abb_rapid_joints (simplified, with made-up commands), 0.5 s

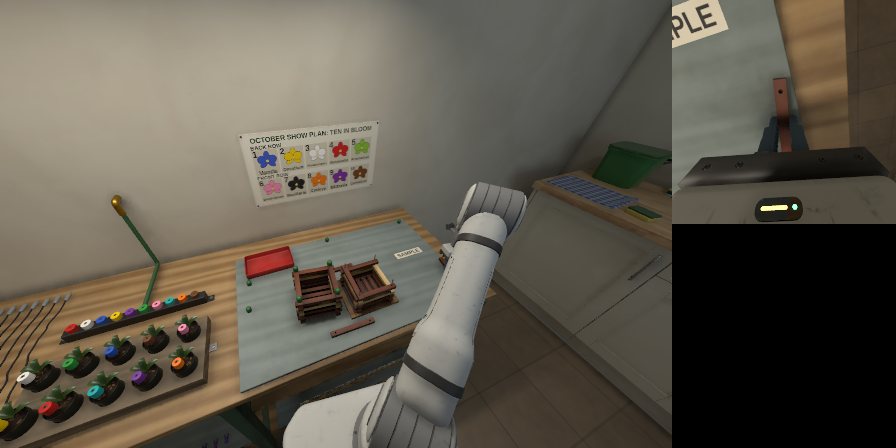R joints 46 51 82 0 47 -44, 498 -451 27, 0 0 -100, -3 -100 0, 15. Torso joints 502. Camera 8 131 726, 77 -17 -62, -22 -98 0
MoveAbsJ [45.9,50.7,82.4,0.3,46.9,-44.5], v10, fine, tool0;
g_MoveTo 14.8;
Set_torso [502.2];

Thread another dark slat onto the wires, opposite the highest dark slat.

MoveAbsJ [44.0,45.3,87.4,0.3,47.4,-43.1], v100, fine, tool0;
g_MoveTo 0.0;
